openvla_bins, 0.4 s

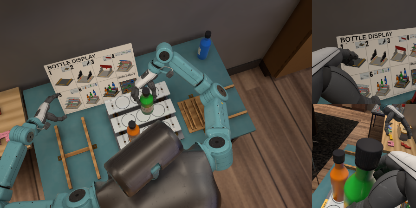R -40 -20 1298, 14 78 61, -98 21 -4, 50, tips 16 15 127, 26 79 127, 4 81 125. L -402 35 1303, 60 9 79, 34 87 -35, 92, tips 18 -23 124, 24 -129 111, 4 -132 118. Base. Camera 1493, 1 -38 -93

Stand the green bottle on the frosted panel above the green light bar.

116 146 143 128 112 89 94 128 128 128 128 128 128 128 128 128 128 128 128 128 128 128 245 128 128 128 128 128 128 128 128 128 128 128 128
